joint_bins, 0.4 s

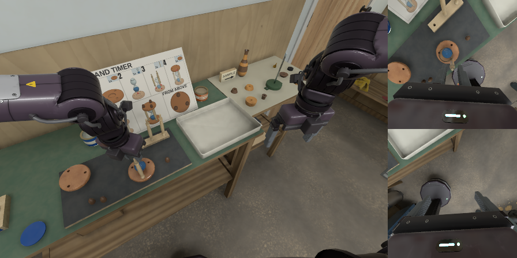R joints -17 130 17 123 -64 29 141, 398 -322 234, 0 0 -100, 0 -100 0, 110. L joints 119 37 -121 117 -62 6 143, 457 126 162, 15 -7 -99, -41 -91 0, 26. Torso joints 787. Base. Camera 133 -13 635, 65 -10 -75, -15 -99 0

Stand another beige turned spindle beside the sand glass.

127 128 128 128 128 128 128 255 129 103 124 69 137 161 56 60 128 128 128 128
